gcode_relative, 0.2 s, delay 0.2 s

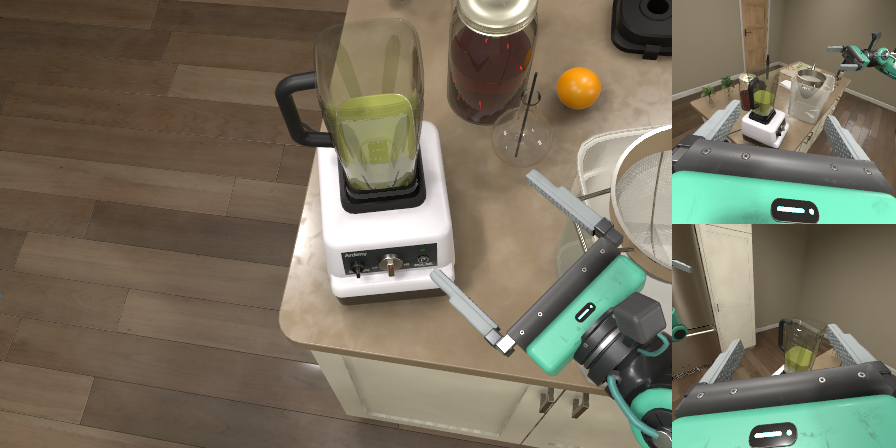R 508 -286 542, 63 78 -4, 76 -60 26, 110. L 428 180 573, 56 -80 -21, -82 -57 -5, 110. Camera 237 -265 1146, 39 18 -90, 18 -98 -11

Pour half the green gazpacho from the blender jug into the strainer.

T1 G91 G1 X7.5 Y6.0 Z-47.7 A3.5 B-1.1 C-4.2 S110.0
T2 G91 G1 X-0.1 Y0.4 Z0.0
